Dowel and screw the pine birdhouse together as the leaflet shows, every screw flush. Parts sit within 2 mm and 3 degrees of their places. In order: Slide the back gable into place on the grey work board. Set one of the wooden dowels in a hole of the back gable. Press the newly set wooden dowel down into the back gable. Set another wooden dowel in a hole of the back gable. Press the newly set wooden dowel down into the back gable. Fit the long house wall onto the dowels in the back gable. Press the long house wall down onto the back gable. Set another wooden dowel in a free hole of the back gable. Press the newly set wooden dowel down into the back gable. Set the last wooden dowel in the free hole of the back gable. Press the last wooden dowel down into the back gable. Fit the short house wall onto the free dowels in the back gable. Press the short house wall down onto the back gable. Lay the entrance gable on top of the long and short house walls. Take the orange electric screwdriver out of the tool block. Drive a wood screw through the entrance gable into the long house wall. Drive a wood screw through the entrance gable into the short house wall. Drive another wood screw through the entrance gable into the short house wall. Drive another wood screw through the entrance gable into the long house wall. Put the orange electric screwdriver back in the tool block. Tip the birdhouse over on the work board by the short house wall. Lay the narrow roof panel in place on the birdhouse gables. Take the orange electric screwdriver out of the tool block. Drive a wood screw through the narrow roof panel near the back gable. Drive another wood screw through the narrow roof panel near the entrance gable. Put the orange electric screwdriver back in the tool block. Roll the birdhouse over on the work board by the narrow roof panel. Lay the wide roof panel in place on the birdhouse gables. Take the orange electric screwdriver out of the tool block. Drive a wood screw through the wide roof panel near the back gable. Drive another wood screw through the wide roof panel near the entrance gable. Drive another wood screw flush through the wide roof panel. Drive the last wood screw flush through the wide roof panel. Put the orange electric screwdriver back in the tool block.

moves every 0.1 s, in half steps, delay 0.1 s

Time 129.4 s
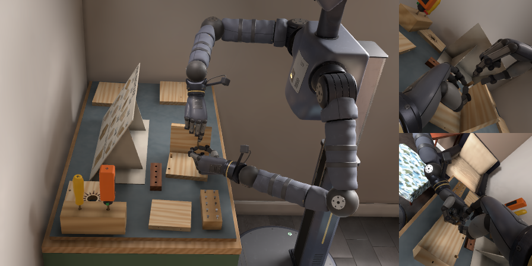C534 R521729589500600500509500400009t515530624i516563625m506544574r490540566l479539560e530672690 L521743591458500591591500542000t518461606i519443608m506455563r490457556l478459551e629732517

R499512502499500502500
R498524503498500503500
R499530502
R500526500499500502500
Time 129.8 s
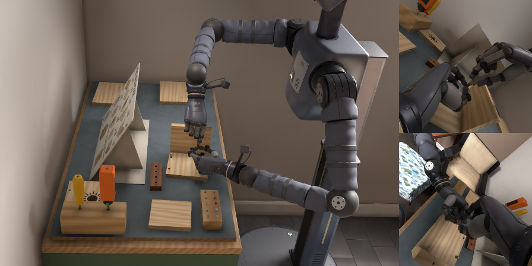C534 R521733589498600499509499400009t515530624i516563625m506544574r490540566l479539560e530673691 L521743591458500591591500542000t518461606i519443608m506455563r490457556l478459551e629732517

R501516498
hold
hold
hold
Rt500505500i500496500
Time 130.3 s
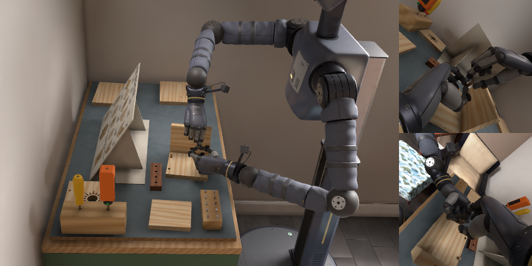C534 R521736589498600498509499400009t515530624i516563625m506544574r490540566l479539560e530676691 L521743591458500591591500542000t518461606i519443608m506455563r490457556l478459551e629732517

hold
Rt500505500
Rt500505500i500496500
Rt500504500i500496500
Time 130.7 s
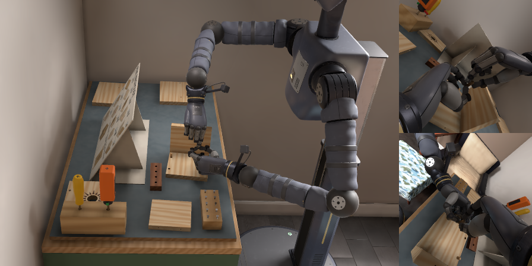C534 R521736589498600498509499400002t515535624i516560625m506544574r490540566l479539560e530675691 L521743591458500591591500542000t518461606i519443608m506455563r490457556l478459551e629732517

Rt500504500i500496500
Rt500500499i501495500
Rt500504499i500497499
Rt501508497i501493497m500500498r500500498l500501498
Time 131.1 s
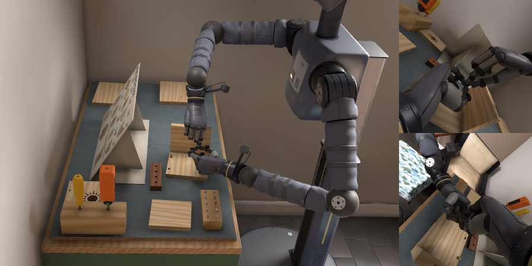C534 R521736589498600498509499400000t515536625i516556626m506544574r490540566l479539560e530675691 L521743591458500591591500542000t518461606i519443608m506455563r490457556l478459551e629732517

Rt501513496i501490496m500500497r500500497l501500497
Ri502490496l501500497
Rm500500497r500500497l501501497
Rm500500497r500500497l501500497
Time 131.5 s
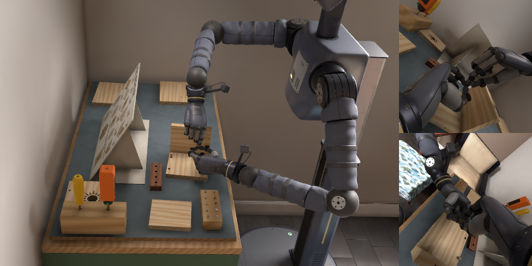C534 R521736589498600498509499400000t515538624i516556625m506544571r490540563l479539557e530675691 L521743591458500591591500542000t518461606i519443608m506455563r490457556l478459551e629732517

Rm500500497
Rm500500497r500500497l500500498
Lt500497499i501502499
Rm500500497r500501497l500501498 Lt500500499i500501500
Lt500502500i500498500
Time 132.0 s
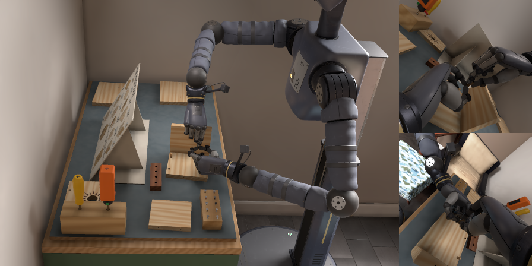C534 R521736589498600498509499400000t515538624i517556625m506544568r490540560l479540554e530675691 L521743591458500591591500542000t518461606i519443608m506455563r490457556l478459551e629732517

Rm500500497r500501498l500501498 Lt500503500i499497500
Lt500504500i499495500
Rt502511496m500501497r500501499l500501499 Lt500508501i499493500m500501503r500501502l500500501
Lm500500506r500502504l501501504
